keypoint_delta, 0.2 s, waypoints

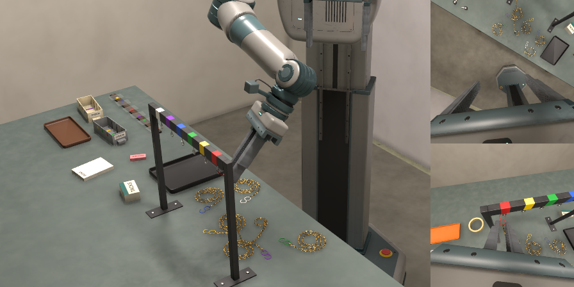R -16 844 1386, -59 78 -21, -23 9 97, 17. L 265 676 1716, 0 100 0, -93 0 36, 128. Camera 1112, -3 48 88, 100 6 0

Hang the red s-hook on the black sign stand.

R500500500502499489497502510 L500500500501500500501500500
